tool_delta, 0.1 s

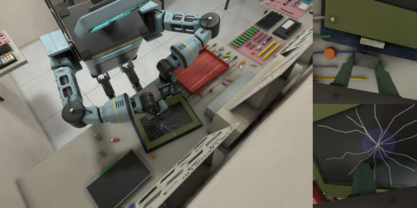R 2 878 447, 32 94 15, -84 35 -41, 0. L 21 894 616, 0 100 0, -90 1 -44, 41. Base. Camera 907, -3 86 51, 100 4 0

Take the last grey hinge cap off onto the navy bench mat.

R500504511499500500500 L501500502500500500490 B500500500
